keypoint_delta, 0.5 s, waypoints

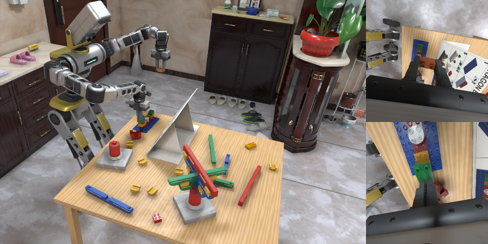R -199 916 1498, 0 100 0, 93 0 -37, 4. L -93 674 1697, 1 100 0, 92 -1 -38, 31. Base. Camera 1011, 4 52 85, 100 -7 0

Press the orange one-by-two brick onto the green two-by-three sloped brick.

R500494499461499516538499486 L502501500489500504508499496 B500500500
